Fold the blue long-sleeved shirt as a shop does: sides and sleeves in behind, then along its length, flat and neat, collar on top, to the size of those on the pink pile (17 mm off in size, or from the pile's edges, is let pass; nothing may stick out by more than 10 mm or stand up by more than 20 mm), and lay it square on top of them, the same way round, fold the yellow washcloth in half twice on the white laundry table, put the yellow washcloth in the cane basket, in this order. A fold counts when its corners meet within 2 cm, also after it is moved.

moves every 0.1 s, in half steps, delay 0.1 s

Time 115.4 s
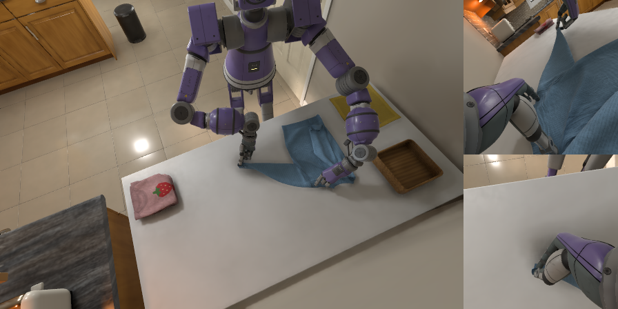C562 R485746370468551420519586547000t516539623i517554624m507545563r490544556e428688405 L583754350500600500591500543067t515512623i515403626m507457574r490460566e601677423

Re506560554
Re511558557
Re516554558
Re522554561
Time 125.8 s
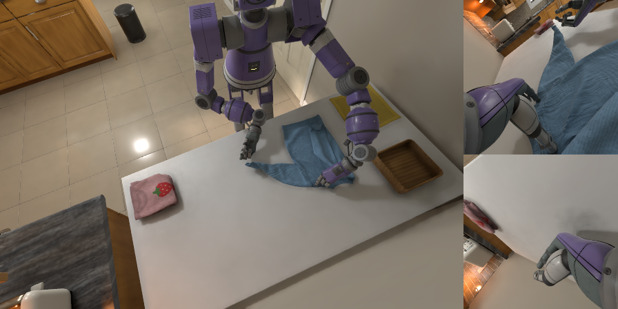C562 R487733374469458415485591460003t515534625i516560626m506544573r490540565e444718452 L583754350499600500591501542061t515508624i515408627m507457574r490460566e601677424

Rt501500500 Li501500500
Rt501497500i500503500
Li501499500
Rt500497500 Li500499500
Li500498500
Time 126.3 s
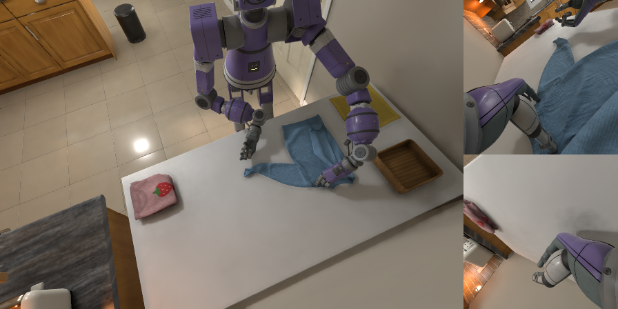C562 R487733374469458415485591460007t515531625i516562626m506544575r490540566e444718452 L583754350500600500590500543061t515508624i516407627m507457574r490460566e601677424

Li500497499
hold
Rt500496500i500504500 Lt500499500i500497499
Rt500495500i500505500 Li500495499
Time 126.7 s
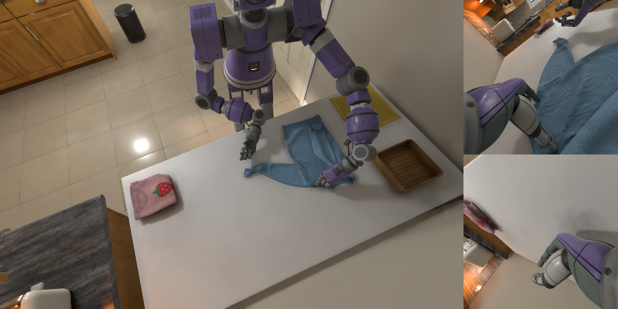C562 R487733374469458415485591460008t515530625i516563626m506544575r490540566e444718452 L583754350500600500590500543061t515508624i515406627m507457574r490460566e601677424

Rt500496500i499505500 Li500494498
Li500493498
Li500494498
hold
R499502506t500498500i500502500 L500500500i500494498
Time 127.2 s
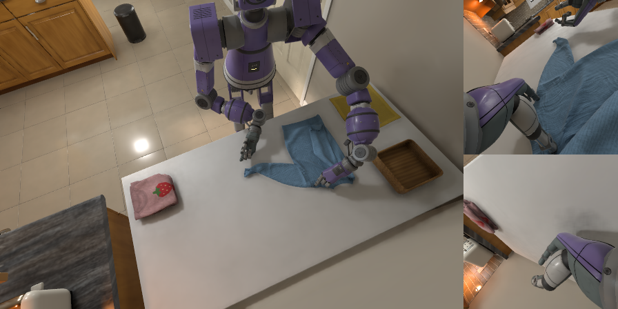C562 R487733374469458415485591460015t515526625i515568626m506544575r490540566e444718452 L583754350500600500591500543063t515507624i515401626m507457574r490460566e601677424

R498504517 L500492500
R496506528t500497500i500503500 L500482500t500497501i500498500
R495504536 L499468498t500491502i500506502m500500499r500500499
R492500542t500497500i500502500 L496458501t500481502i500518503m500500497r500500497
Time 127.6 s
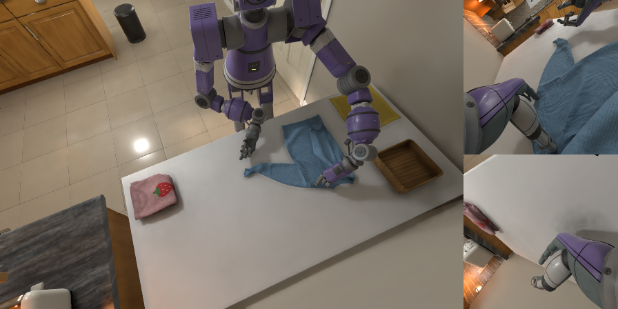C562 R487734378469458415485591460018t515524625i515570626m506544575r490540566e442718455 L583751350500600500590500543063t515506625i515399625m507457574r490460566e604675424

R487496542t500498500 L492452503t500502499i500501500m500500501r500500501
R487494532 L491458504t500499500i500503500m500500501r500500501
R492496516 L494476502t501488500i501513500m500500499r500500499
Lt500501500i500499500m499500500r500500501
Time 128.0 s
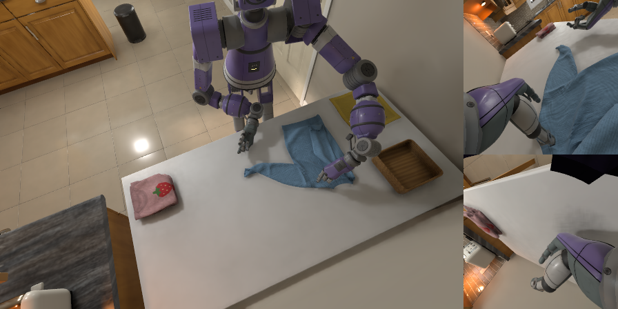C562 R484733386469458415485591461021t515522625i515571626m506544575r490540566e439718460 L581742350501600500590499543052t515499626i515407627m507457574r490460566e608672427

Lt500508498i500491498r500500501
Lm500500502
R500500500499500498500e498498491
R500502497499500496500e497498490
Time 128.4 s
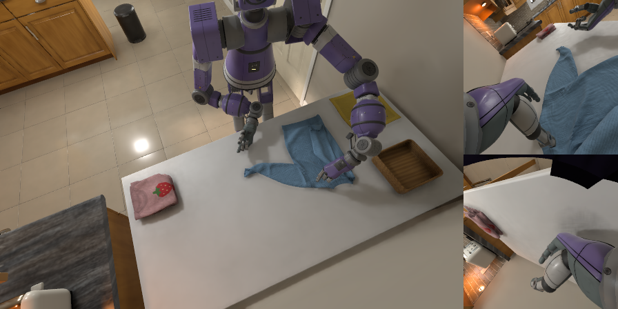C562 R484733386469458415485591460021t515522625i515571626m506544575r490540566e439718459 L581742350500600500591500543058t515503625i515403626m506457574r490460566e608671427

R497504492498502491500e497500490
R494506489497504482500e496500488
R493506485498504474500e494498482
R493506480496506465500e491494474
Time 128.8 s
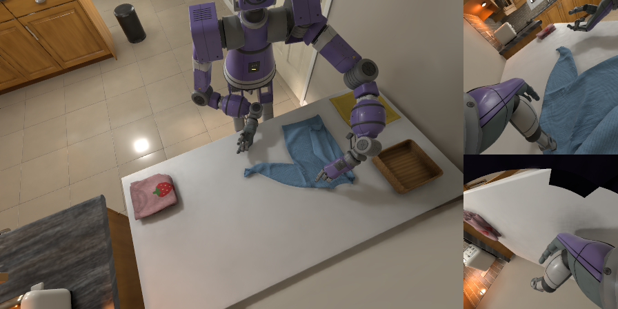C562 R483734385463460416494591459021t515522625i515571626m506544575r490540566e438717456 L581742350500600500591500543060t515504624i515402625m506457574r490460566e608672427

R492508476494508459500e490494470
R491510472495510454500e489494466
R491512472496512448500e487492462
R491510469494514442500e484488457
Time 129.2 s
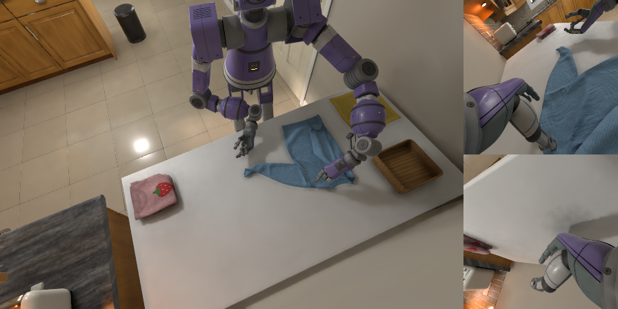C562 R481736379446471421520587455021t515522625i515572626m506544575r490540566e436716449 L581742350500600500591500542060t515504624i515402625m506457574r490460566e608672427

R493510468494516436500e482484453
R493512468495520434500e481482452
R496512468496522432500e482480451
R500508470498526428500e481478449
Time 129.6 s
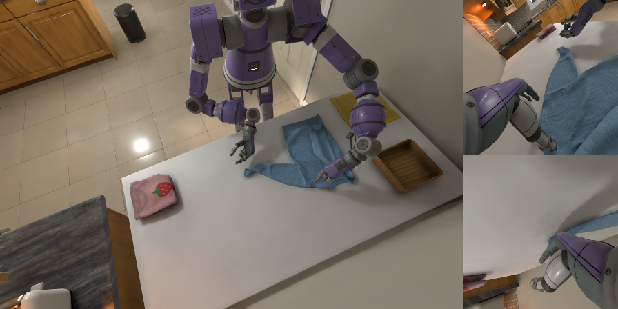C562 R478740372427503432554563445021t515522625i515572626m506544575r490540566e432712438 L581742350500600500591500543060t515504624i515402625m506457574r490460566e608672427

R502504473498528428500e481474449
R505502474500532427500e480470450
R506500475500534427500e481468452
R510496480502536430500e480466455
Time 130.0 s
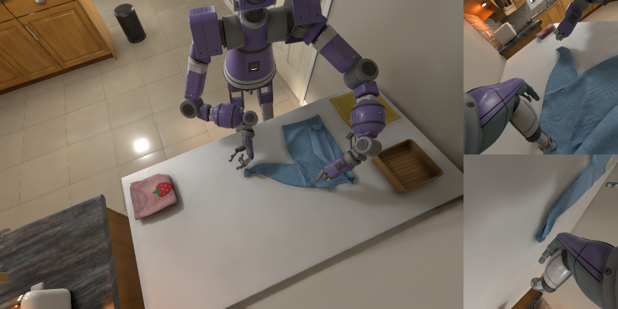C562 R479742367425540447565533432021t515522625i515572626m506544575r490540566e428706427 L581742350500600500591500543060t515504624i515402625m506457574r490460566e608671427

R511490484503538432500e480464455
R510486487503540435500e480462457
R512484489506542438500e481464462
R511480492506542442500e482462466
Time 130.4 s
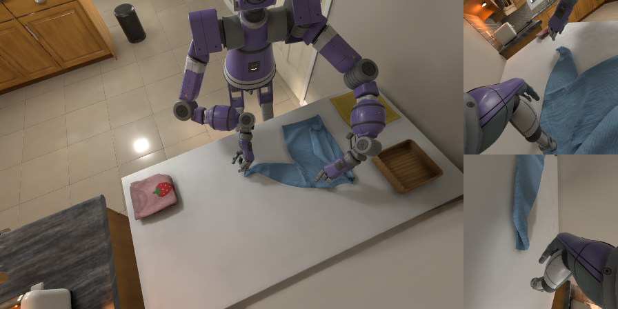C562 R482741365442575469552505415021t515522625i515572626m506544575r490540566e424698418 L581742350500600500591500542060t515504624i515402625m506457574r490460566e608672427

R510478493507542447500e483462471
R511476494508540451500e484464472
R508476497509538456500e485468477
R506478498508536461500e484470479
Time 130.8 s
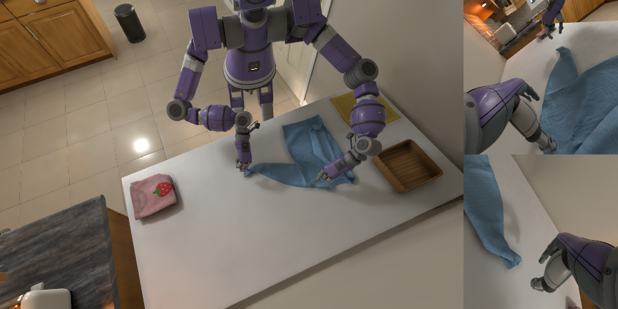C562 R485737364469594488523495403021t515522625i515572626m506544575r490540566e420690412 L581742350500600500591500542060t515504624i515402625m506457574r490460566e608672427

R506478498506532468500e488472481 L500498500
R504480499507530472500e492476486
R503482500505526476500e492478489
R503486500504520482500e492482493
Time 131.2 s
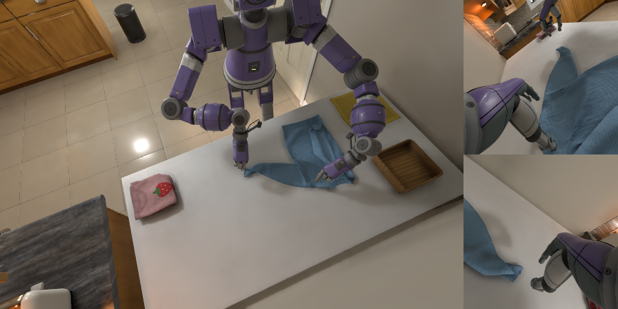C562 R487732365493600498496498400021t515522625i515572626m506544575r490540566e418685408 L581742350500600500590500543060t515504624i515402625m506457574r490460566e608671427

R502488499505514486500e495488494
R502492499501510492500e496492495
hold
hold
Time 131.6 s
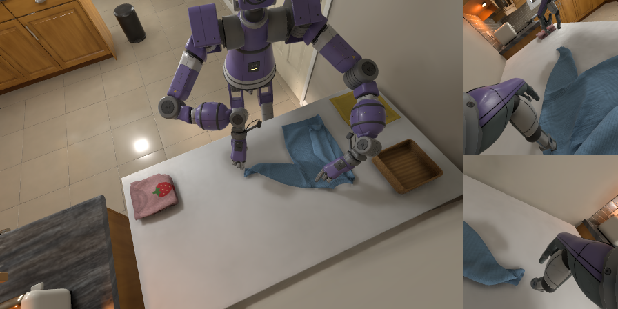C562 R488731365500600499488499401021t515522625i515572626m506544575r490540566e417683407 L581742350500600500591500543060t515504624i515402625m506457574r490460566e608672427

hold
hold
R500500500502500499500
R500502500i500501500 L503494508t500496501i500504501
R500504500 L510484520500500503500t500492501i500508501m500500498r500500498
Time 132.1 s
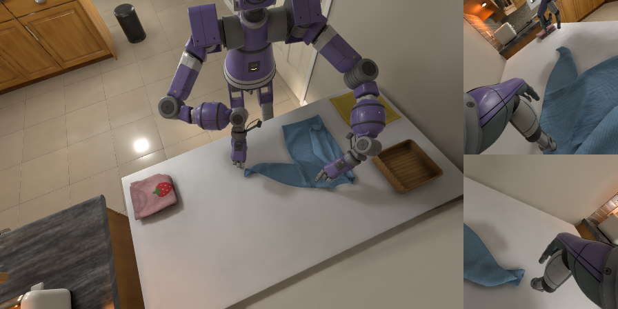C562 R488731365500600500488500401021t515522625i515572626m506544575r490540566e417683408 L581741351500600500591500542059t515503624i515403625m506457574r490460566e609671427

R500506500t500499500i500502500 L519474531496500505500t500498500i500503500m499500500r500500499
R500506500 L523468540496500505500t500489501i500511501m500500499r500500499
R500508500t500498500 L524466547498500507500t500501499i500499499m500500501r500500501
R500508500 L522464551497500510500t500499500i500501500
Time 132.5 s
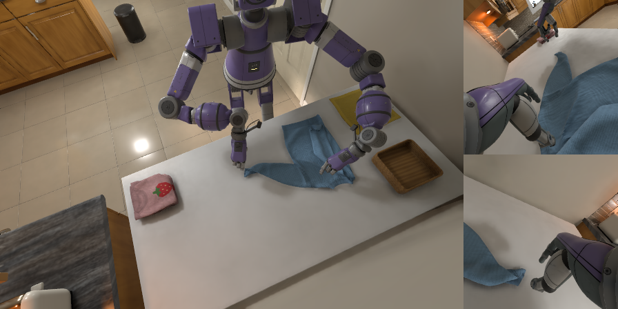C562 R488733364500600500488500401023t515520625i515574626m506544575r490540566e417683408 L586734361495600498590505543047t515496625i515411626m506457574r490460565e617668437

R500508500t500498500i499502500 L521464554497500510500t500491500i500509500m500500499r500500499
R500510500 L521466557496500508500t499500500i500500499m500500501r500500501
R500512500t500498500 L520470563496502508500t500498499i500501499
R500510500i500501500 L518476567497502510500t500500499i500501499m500500501r500500501
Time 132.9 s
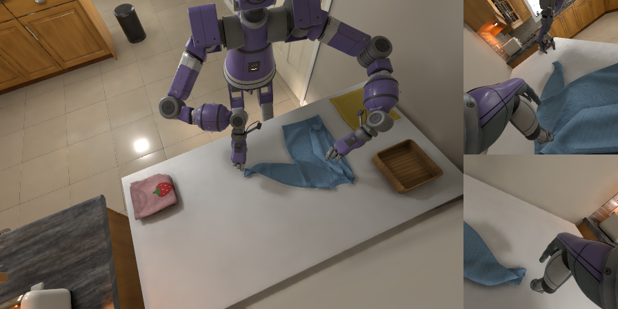C562 R488734364500600500488500401026t515519625i515575626m506544574r490540566e417684408 L590727372490599494590511542044t515494625i515413625m506457574r490460566e625663451

R500510500t500498500i500502500 L515484569496500511500t500492499i500505500
R500512500 L512490569496500511500t500496500i500506500
R500512500t500497500i500502500 L509496571497500512500t500492500i500509500
R500510497 L507500572495500514500t500496500i500505500
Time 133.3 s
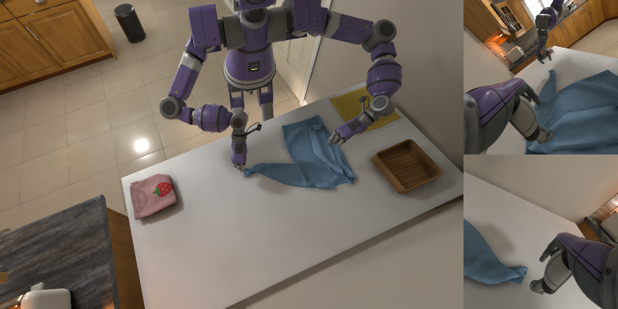C562 R488737364500600500488500401029t514516625i515577626m506544574r490540566e417685409 L592724389481598491589521541032t515486624i515422625m506456575r490460566e629656466

R502510499i500502500 L505502572494500515500t500491500i500509500
R500510500 L502502572494500515500t500490500i500505500
R500510500t501498500i500502500 L499502571495500514500t500490500i500509500
R500510500 L497502568495502514500t500491500i500504500
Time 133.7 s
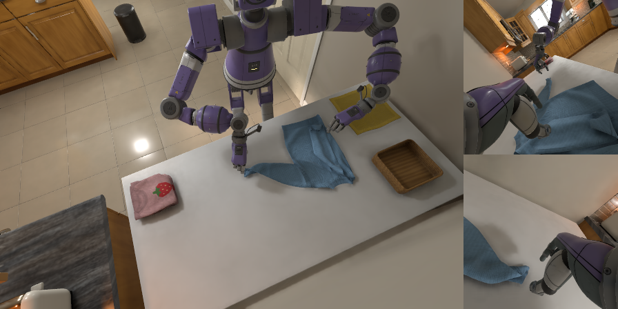C562 R488739364500600500488500401032t515514625i515579626m506544574r490540566e418686409 L592724405471595486586532540018t515476624i515430625m506457575r490460566e631647477

R500508500t500498500i500502500 L495502566495502514500t500491500i500509500
R500508500 L495502559496500511500t500497500i500505500
R500508500t500499500 L494502552496500508500t500497500i500505500
R502506499t500499500 L494500548496502508500t500497500i500505500
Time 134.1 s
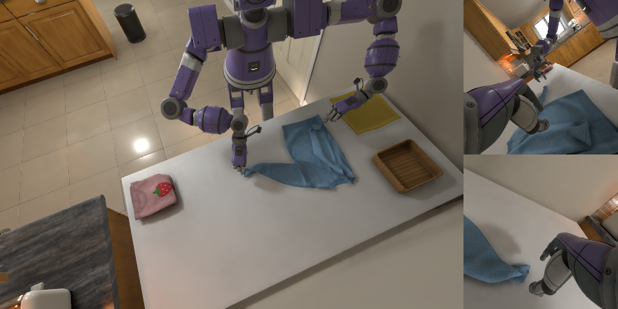C562 R488741364500600500488500401034t515513625i515581626m506544574r490540566e418686410 L591725417464592482583540539009t515470624i516436625m506457575r490460566e631640482

R500504497 L494500535498500507500i500505500
Lt500497499i500504499
Lt501486495i502514495m500500498r500500498
L500500500t500498499i500503499m500500499r500500499
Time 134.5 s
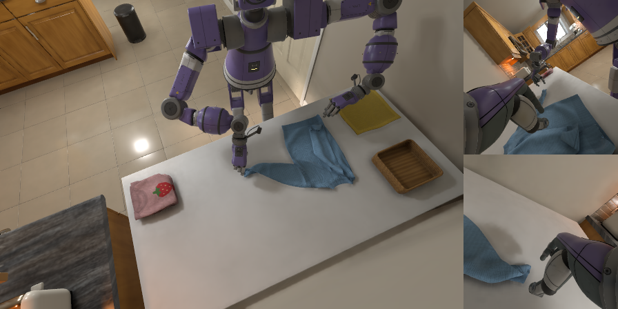C562 R488742364500600500488500401035t515513625i515581626m506544574r490540566e418687410 L590725420462591482582542539000t515464623i516443624m506457574r490460566e630638484

Lt501490497i502510497m500500498r500500498
R503502500500498500500t500501500i500499500 Lt502484494i503516493m500500497r500500497
R509508498 Lt502479491i504521490
R512514496t500503500i500497500 Lt499507503i498492503m500500502r500500502
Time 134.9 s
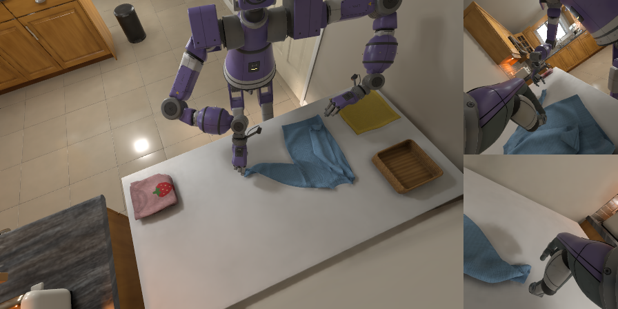C562 R489742364500600500488500401034t515513625i515580626m506544574r490540566e419687410 L590724420462591482582542539000t516458622i517449623m506456571r490460563e630638484

R514518495t501512499i501488499m500500498r500500498 Lt499508502i498490503m500500502
R514522495500498500500t500504500i500497500m501500500r500500501 Lt500508502m500500502
R512524496t501511498i501489498m500500499r500500499 Lm500500501
R506526498500498500500t500498500i500502500m500500501r500500501 Lm500500501
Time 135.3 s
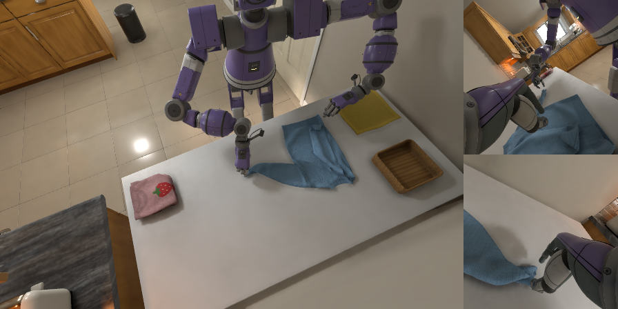C562 R492748363500600500489500401020t516523624i516571625m506544574r490540565e422689410 L590724420462591482582542539003t515466624i516440625m506456574r490460566e630638484

R504526499e506504498
R502522499t499496501i499504501
R500518500
R500512500
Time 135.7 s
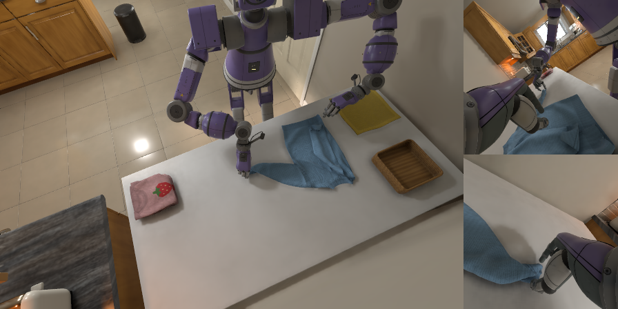C562 R492752362500600500490500401025t515519624i515574626m506544574r490540566e423690410 L590724420462591482582542539004t515467624i515440626m506456574r490460566e630638484

R500506500 Lt500499500
hold
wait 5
R500502500
R500504500
